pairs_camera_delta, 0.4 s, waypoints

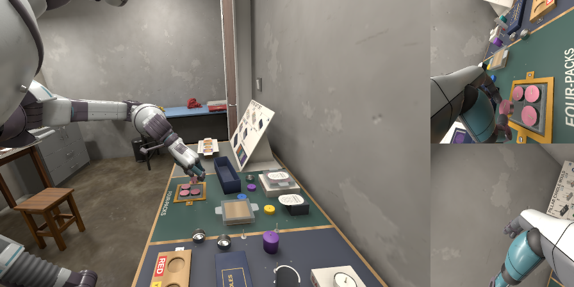R 30 -228 264, 73 -24 63, 67 40 -62, 119, tips 21 -14 152, 30 130 154, 6 130 155. L -72 137 779, 36 76 55, -72 -15 68, 15, tips 24 -33 134, 26 -81 136, 9 -55 78. Camera 438, -8 -94 -34

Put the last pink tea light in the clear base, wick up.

R: position x=+0 y=+0 z=+0 rotation rx=+0.0 ry=+0.1 rz=+0.0 thumb thumb_x=+0 thumb_y=+0 thumb_z=+0 | L: position x=+0 y=+20 z=+5 rotation rx=+0.1 ry=+0.7 rz=+0.2 grip=-14 thumb thumb_x=+0 thumb_y=-6 thumb_z=-3 index index_x=+2 index_y=+8 index_z=-4 middle middle_x=+0 middle_y=+0 middle_z=+0
